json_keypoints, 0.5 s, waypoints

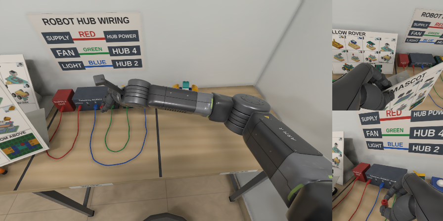R 523 159 154, -2 67 -75, 100 3 0, 3, tips 16 34 124, 16 60 125, 6 45 63, -10 43 56, -22 42 51. L 438 579 352, -12 -64 -76, -94 -17 29, 0, tips 16 -40 124, 21 -53 125, 5 -51 124, -12 -48 122, -28 -50 110. Base. Head -9 45. Camera 96 -9 573, 66 -11 -74, -16 -99 1
{"right": {"points": [525.4, 79.2, 243.6, 511.6, 158.8, 154.1, 534.8, 159.5, 154.2], "thumb": [15.6, 34.1, 124.0], "index": [16.2, 59.5, 124.8], "middle": [6.4, 44.9, 62.8], "ring": [-10.1, 42.7, 55.9], "little": [-21.9, 41.9, 50.8]}, "left": {"points": [452.8, 656.2, 442.9, 428.7, 577.6, 354.9, 447.6, 580.9, 349.1], "thumb": [16.0, -40.3, 123.8], "index": [21.2, -52.7, 125.5], "middle": [4.6, -50.7, 124.3], "ring": [-11.7, -48.2, 121.6], "little": [-27.9, -49.8, 109.5]}, "base": [0.0, 0.0, 0.000], "head": [-0.158, 0.784]}

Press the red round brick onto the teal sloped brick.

{"right": {"points": [567.9, -40.2, 243.7, 561.9, 39.9, 154.0, 581.9, 39.0, 154.0], "thumb": [17.3, 46.1, 120.7], "index": [17.8, 48.6, 121.0], "middle": [6.4, 45.0, 63.1], "ring": [-10.2, 43.3, 55.6], "little": [-21.6, 42.0, 50.5]}, "left": {"points": [452.6, 656.5, 443.6, 428.4, 578.0, 355.6, 447.2, 581.3, 349.7], "thumb": [19.8, -78.2, 100.9], "index": [18.5, -29.3, 113.3], "middle": [5.0, -39.9, 118.3], "ring": [-11.1, -43.5, 119.6], "little": [-27.9, -50.4, 109.6]}, "base": [0.1, 0.1, 0.000], "head": [-0.157, 0.783]}
